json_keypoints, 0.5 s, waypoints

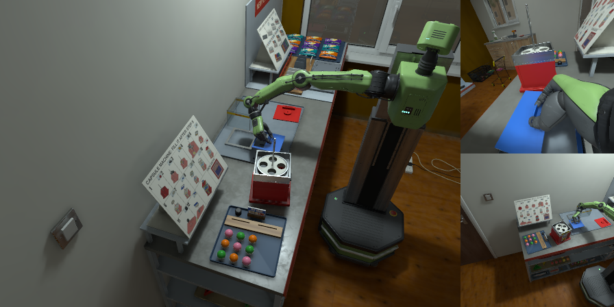R 233 -602 105, -2 67 -74, 100 1 -1, 14, tips 15 26 124, 15 65 125, 6 45 63, -10 43 55. Base. Camera 1530 -308 1210, -69 -28 -67, -36 93 -2
{"arm": {"points": [235.8, -682.8, 193.4, 216.3, -602.1, 105.0, 250.4, -601.7, 104.5], "thumb": [14.7, 25.8, 124.3], "index": [14.9, 65.0, 125.3], "middle": [6.4, 44.6, 63.1], "ring": [-9.9, 42.8, 55.5]}, "base": [0.0, 0.0, 0.000]}

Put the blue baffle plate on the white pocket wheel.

{"arm": {"points": [235.5, -680.8, 317.7, 223.3, -600.8, 228.5, 243.8, -600.6, 228.2], "thumb": [16.3, 43.8, 119.2], "index": [17.9, 47.4, 119.4], "middle": [6.4, 44.2, 63.1], "ring": [-9.9, 42.4, 55.8]}, "base": [-0.1, 0.0, 0.000]}
